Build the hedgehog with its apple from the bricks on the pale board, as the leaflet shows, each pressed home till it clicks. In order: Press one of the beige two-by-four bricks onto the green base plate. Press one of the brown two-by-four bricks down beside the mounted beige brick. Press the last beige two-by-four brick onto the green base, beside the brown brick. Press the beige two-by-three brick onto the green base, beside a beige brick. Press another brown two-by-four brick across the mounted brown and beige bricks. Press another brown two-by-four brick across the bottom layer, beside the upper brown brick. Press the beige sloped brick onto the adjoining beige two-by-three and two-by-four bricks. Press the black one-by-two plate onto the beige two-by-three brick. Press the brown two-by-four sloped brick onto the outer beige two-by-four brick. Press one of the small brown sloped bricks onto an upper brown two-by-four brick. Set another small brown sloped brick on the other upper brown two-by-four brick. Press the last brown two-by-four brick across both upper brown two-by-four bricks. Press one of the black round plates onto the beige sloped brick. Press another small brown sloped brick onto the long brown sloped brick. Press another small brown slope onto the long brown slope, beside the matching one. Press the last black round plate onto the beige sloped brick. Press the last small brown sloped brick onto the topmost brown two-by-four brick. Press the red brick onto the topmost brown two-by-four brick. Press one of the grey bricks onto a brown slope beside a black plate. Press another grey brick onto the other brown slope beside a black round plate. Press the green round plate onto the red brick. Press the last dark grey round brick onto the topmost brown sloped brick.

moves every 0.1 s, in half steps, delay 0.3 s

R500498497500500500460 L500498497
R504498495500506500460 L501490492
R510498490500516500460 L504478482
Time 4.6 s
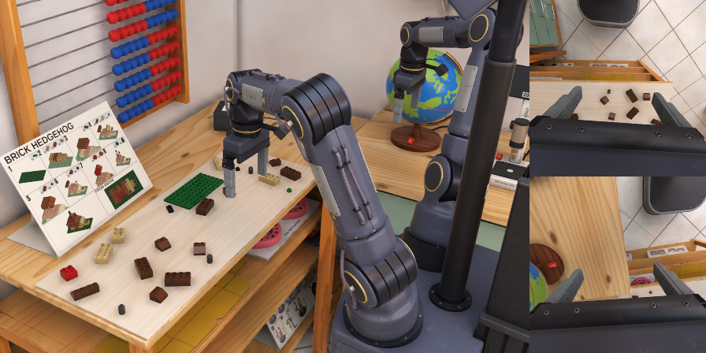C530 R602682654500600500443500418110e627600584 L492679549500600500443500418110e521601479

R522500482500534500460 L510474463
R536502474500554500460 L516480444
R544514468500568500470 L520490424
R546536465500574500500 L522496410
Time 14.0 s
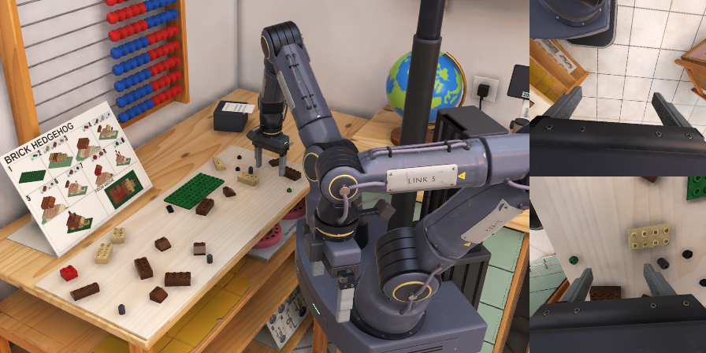C530 R506743680500600500420500560079e512623632 L529674451500600500526500403110e607608454

R434500497500492500500
R451504497
R473510498500498500500
R493516498
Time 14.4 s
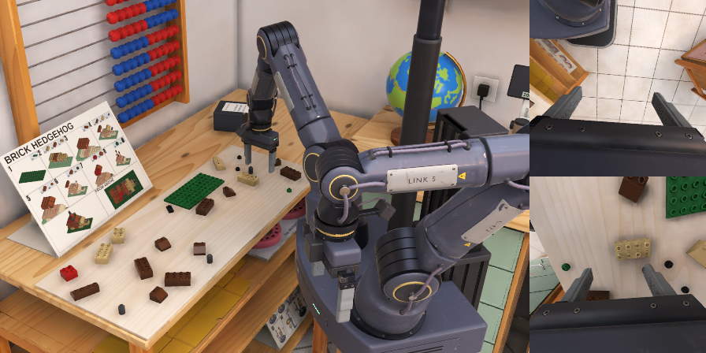C530 R496740679500600500418500557079e509623629 L529674451500600500526500403110e607608454

R499512499
R501504499
hold
hold
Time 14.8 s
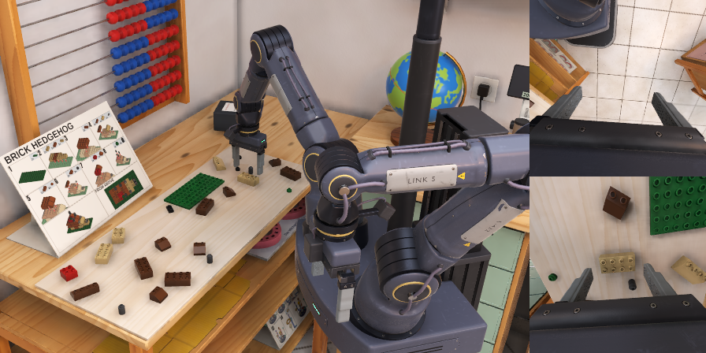C530 R489743679501600500416501555079e505625630 L529674451500600500526500403110e607608454

hold
R501512499
R501526499
R503530500
R503528500
